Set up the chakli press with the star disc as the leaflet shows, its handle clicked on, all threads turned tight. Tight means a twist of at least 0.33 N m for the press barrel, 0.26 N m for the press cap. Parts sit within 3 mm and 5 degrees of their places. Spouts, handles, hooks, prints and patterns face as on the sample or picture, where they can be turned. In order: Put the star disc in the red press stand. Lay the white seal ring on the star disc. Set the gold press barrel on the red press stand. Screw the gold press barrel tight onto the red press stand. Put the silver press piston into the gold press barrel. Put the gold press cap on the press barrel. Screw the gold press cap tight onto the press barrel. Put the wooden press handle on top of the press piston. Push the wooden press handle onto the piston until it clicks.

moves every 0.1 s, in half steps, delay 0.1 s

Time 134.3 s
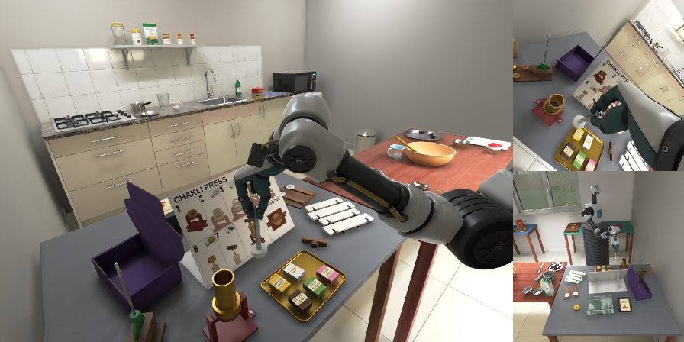C524 R491571363502600499419502559003t515536625i524553626m507556625r490542559l478541553e578561333

R429492448502476504500
R452494465500482502500
R475498481500490502500
R492496492
R500496496
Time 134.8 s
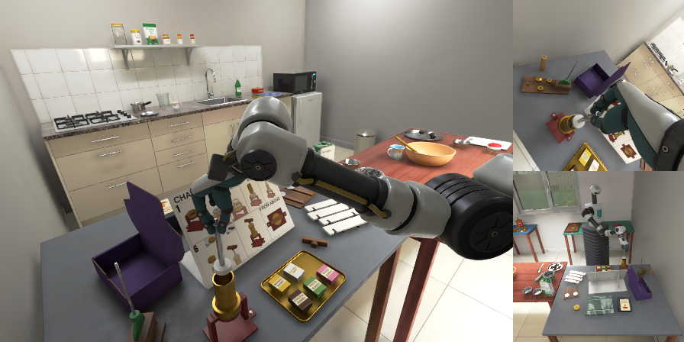C524 R475571352501600500410501543003t515536625i524553626m507556625r490542559l478541553e570552329

hold
hold
hold
hold
hold
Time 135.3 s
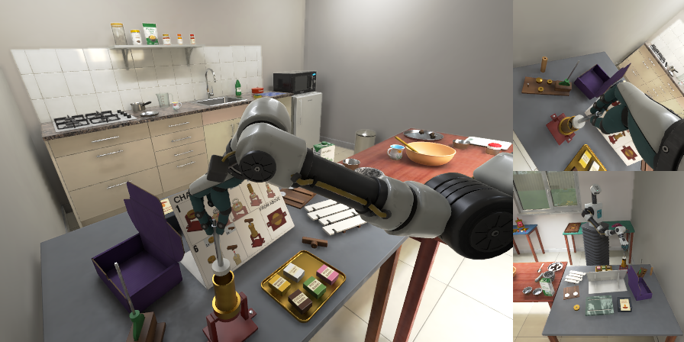C524 R475571352500600500410500543003t515536625i524553626m507556625r490542559l478541553e570552329

hold
hold
R506494500
R508494500
hold
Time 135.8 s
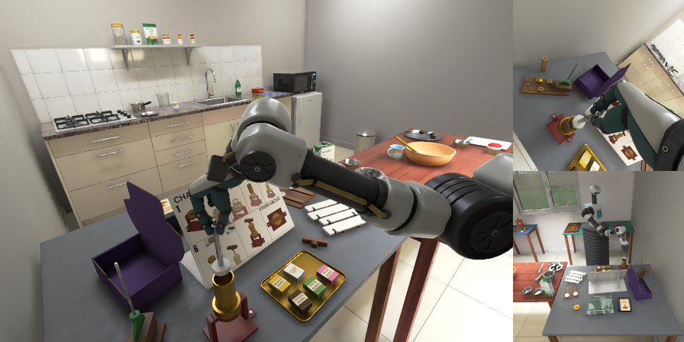C524 R475571352500600500410500543003t515536625i524553626m507556625r490542559l478541553e570552329

hold
hold
R502504496
R500510494
R500518494
